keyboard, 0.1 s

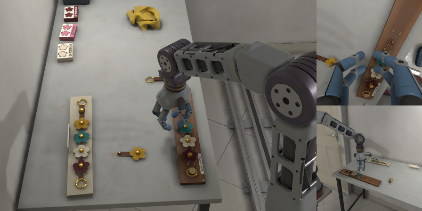R 45 916 814, -2 100 5, 90 0 43, 17, tips 18 -17 147, 18 17 147, -18 17 146, -18 -17 146. Base. Camera 978, 0 72 69, 100 -1 0

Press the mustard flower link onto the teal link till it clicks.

> a16 s11 q9
